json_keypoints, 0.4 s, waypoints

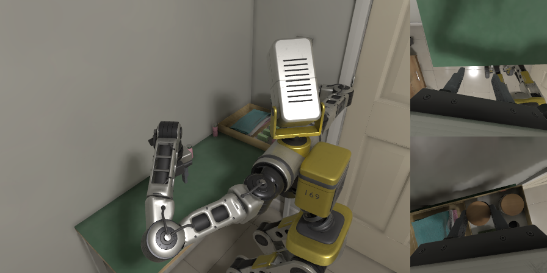R 305 -576 83, -5 -40 -92, -99 12 0, 49. L 307 288 243, 8 -3 -100, -33 -94 0, 61. Base. Camera -216 758 886, 52 -64 -56, -80 -60 -6
{"right": {"points": [310.7, -527.5, 192.7, 338.9, -579.6, 82.8, 270.4, -571.5, 83.0]}, "left": {"points": [297.6, 290.8, 362.5, 293.6, 249.3, 242.9, 320.7, 325.9, 243.0]}, "base": [0.0, 0.0, 0.000]}

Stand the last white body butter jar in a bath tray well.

{"right": {"points": [307.8, -527.9, 188.2, 332.9, -579.7, 78.3, 270.6, -572.3, 78.5]}, "left": {"points": [297.7, 290.7, 362.8, 293.7, 249.2, 243.1, 320.8, 325.9, 243.3]}}
